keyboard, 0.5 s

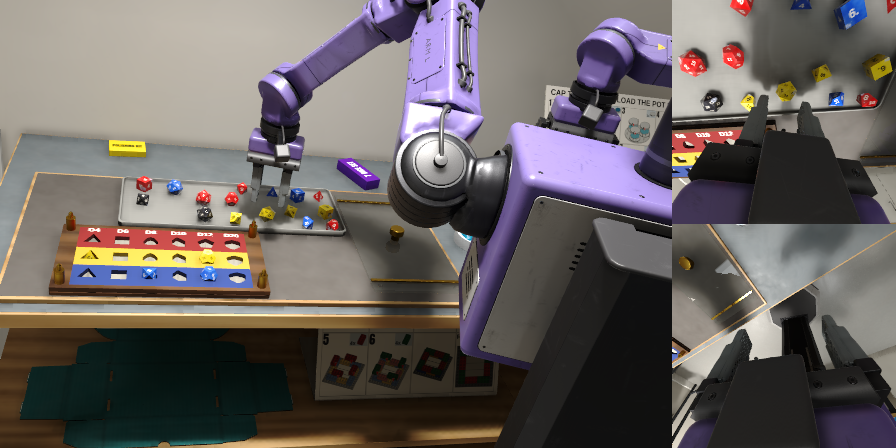R 448 405 963, 0 100 0, 99 0 -15, 94. L -14 598 1086, 0 100 0, 100 0 -5, 40. Base. Camera 1519, 10 50 86, 98 -19 0

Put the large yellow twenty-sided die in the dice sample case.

L> d1 f7 w3
